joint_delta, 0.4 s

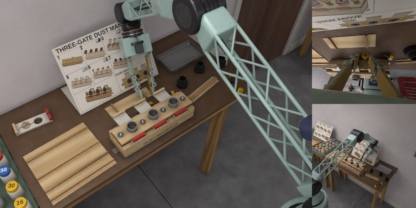R joints 2 63 63 8 91 10, 838 17 66, -59 17 -79, -26 -96 -1, 41. Torso joints 153. Camera 69 573 1117, 50 -40 -77, -61 -79 1

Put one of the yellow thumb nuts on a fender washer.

R512514505519498528500
